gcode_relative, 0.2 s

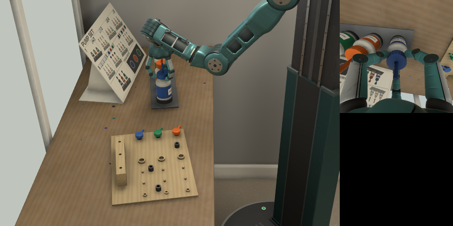R 288 -428 128, -2 -5 -100, 80 60 -4, 42, tips 0 -29 151, 26 15 152, -25 15 152. Base. Camera 1084 1072 1094, -40 -73 -56, -86 51 -5

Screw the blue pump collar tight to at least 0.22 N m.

G91 G1 X-0.4 Y0.5 Z-0.9 A0.1 B0.0 C22.6 S42.7
M100 (index) 0.5 1.3 0.2
M100 (middle) -1.1 0.6 0.4
